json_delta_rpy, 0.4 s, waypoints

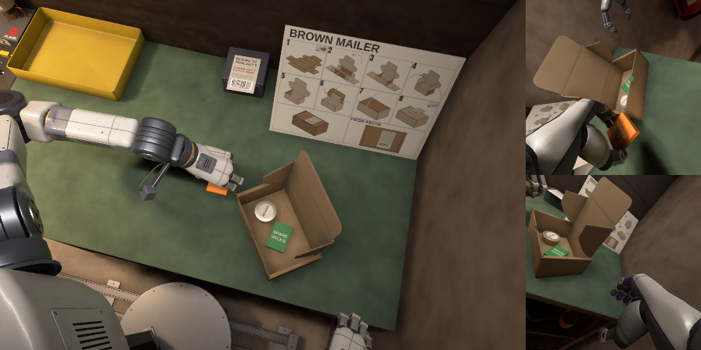R 478 -149 1003, 14 10 -98, 81 57 17, 60, tips 15 9 124, 21 84 125, 4 84 125, -13 85 122, -28 87 109. L 399 280 1006, 18 17 -97, -67 74 1, 46, tips 15 -16 125, 24 -78 126, 6 -75 125, -10 -42 56, -22 -42 51. Base. Camera 357 -27 1871, 15 29 -94, 90 -43 1

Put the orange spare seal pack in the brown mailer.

{"right": {"position": {"x": 0.1, "y": 0.0, "z": -0.2}, "rotation": {"roll": 0.1, "pitch": 0.0, "yaw": 0.0}, "thumb": {"thumb_x": 0.1, "thumb_y": 0.1, "thumb_z": 0.0}, "index": {"index_x": 0.3, "index_y": 0.1, "index_z": 0.3}, "middle": {"middle_x": -0.4, "middle_y": 0.7, "middle_z": -0.5}, "ring": {"ring_x": 0.0, "ring_y": 0.0, "ring_z": -0.5}}, "left": {"position": {"x": 27.0, "y": -153.5, "z": -4.0}, "rotation": {"roll": -0.5, "pitch": -0.2, "yaw": -0.4}, "grip": 0.32, "thumb": {"thumb_x": 0.9, "thumb_y": -12.4, "thumb_z": -1.4}, "index": {"index_x": -0.8, "index_y": 5.6, "index_z": -0.8}, "middle": {"middle_x": 0.0, "middle_y": 6.8, "middle_z": -1.7}, "ring": {"ring_x": 0.2, "ring_y": 0.1, "ring_z": 0.0}, "little": {"little_x": 0.4, "little_y": 0.0, "little_z": -0.1}}}
